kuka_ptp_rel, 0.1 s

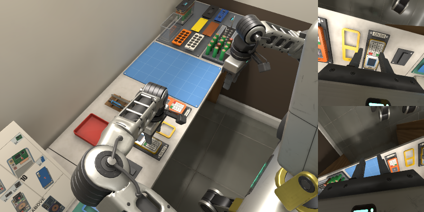R joints 88 70 -61 123 -74 113 -124, 329 -290 172, 0 0 -100, 0 100 0, 35. L joints 111 8 -114 89 111 -71 83, 432 -10 57, 1 0 -100, -18 98 0, 47. Torso joints 303. Base. Camera 160 307 759, 38 -48 -79, -76 -65 3

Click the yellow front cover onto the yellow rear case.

R: PTP_REL {A1 0.03, A2 -0.03, A3 0.01, A4 0.02, A5 0.02, A6 0.02, A7 0.06}
L: PTP_REL {A1 -1.18, A2 -3.31, A3 0.81, A4 -5.17, A5 0.41, A6 -1.33, A7 -1.29}
L: GRIP(64.9)
